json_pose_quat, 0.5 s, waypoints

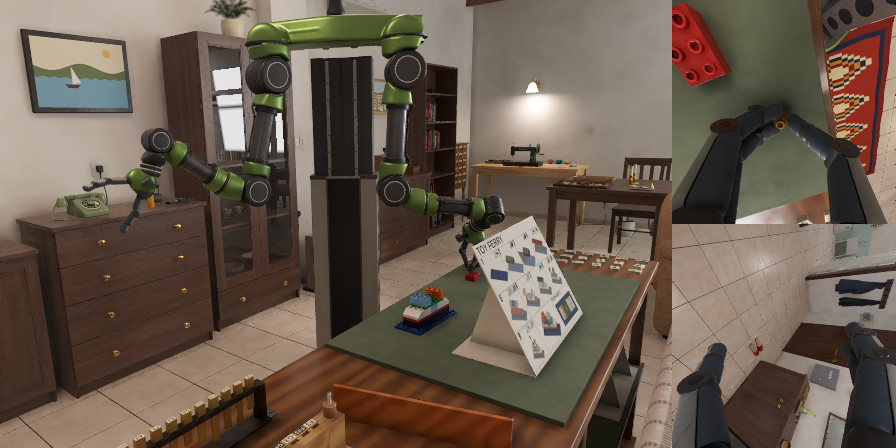R 467 -592 1135, 61 -60 -52, 36 -38 85, 126, tips 0 -75 146, 12 74 147, -12 74 147. L -45 454 836, -9 -8 -99, -80 -59 12, 5, tips 0 11 145, 12 -10 147, -12 -11 147. Base. Camera 1692 222 1350, -97 -14 -20, -14 99 -3
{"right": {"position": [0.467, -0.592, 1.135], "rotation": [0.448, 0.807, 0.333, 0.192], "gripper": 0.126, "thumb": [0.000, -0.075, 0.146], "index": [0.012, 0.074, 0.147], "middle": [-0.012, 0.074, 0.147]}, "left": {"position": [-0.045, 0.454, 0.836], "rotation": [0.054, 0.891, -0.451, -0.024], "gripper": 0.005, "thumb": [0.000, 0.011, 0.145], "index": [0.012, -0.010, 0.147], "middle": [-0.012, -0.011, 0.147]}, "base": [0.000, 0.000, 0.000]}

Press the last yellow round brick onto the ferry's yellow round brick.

{"left": {"position": [-0.036, 0.454, 0.857], "rotation": [0.056, 0.881, -0.469, -0.019], "gripper": 0.000, "thumb": [0.000, 0.002, 0.142], "index": [0.012, -0.005, 0.144], "middle": [-0.012, -0.003, 0.144]}}
